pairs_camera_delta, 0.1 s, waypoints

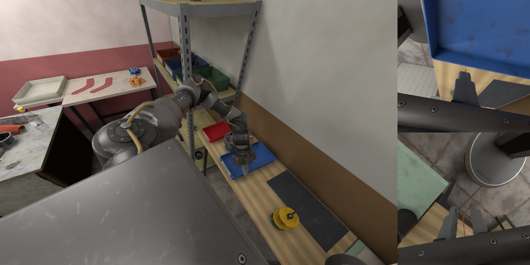R 273 500 408, 0 68 73, -99 -11 10, 24. L 247 211 695, 22 92 33, 91 -31 26, 0. Base. Camera 1532, 0 -68 -73

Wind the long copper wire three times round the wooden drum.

R: position x=-1 y=+3 z=+3 rotation rx=+0.1 ry=+0.0 rz=-0.1 grip=+1 | L: position x=+0 y=+0 z=+0 rotation rx=+0.8 ry=+0.1 rz=+0.0 grip=+1
